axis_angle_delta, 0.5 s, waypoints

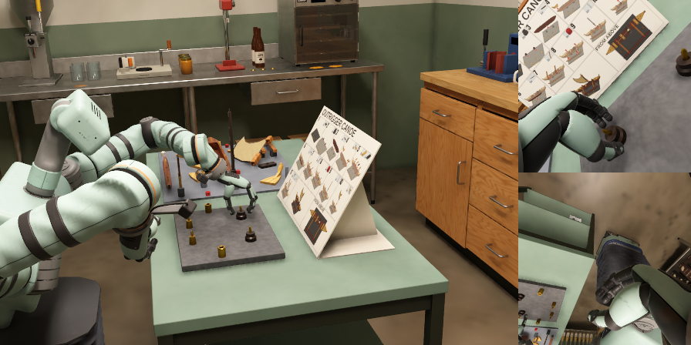R 404 -385 232, 31 93 -20, -43 -5 -90, 20, tips 13 23 105, 20 55 105, 5 56 105. L 625 122 44, 4 0 -100, -100 -1 -4, 32, tips 12 -17 105, 20 -62 106, 5 -61 106. Base. Camera 430 -1281 626, 17 93 -32, 98 -19 -5

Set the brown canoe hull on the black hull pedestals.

right position: 0.0 0.0 0.0; gripper: 2.0; thumb: 0.0 0.0 0.0; middle: 0.0 0.0 0.0
left position: -2.6 2.7 10.5; rotation: 0.73 0.68 -0.05 0.3; gripper: 7.2; thumb: 0.0 2.0 0.0; index: 0.0 -2.0 0.0; middle: 0.0 -2.1 0.0
base: 0.0 0.0 0.0
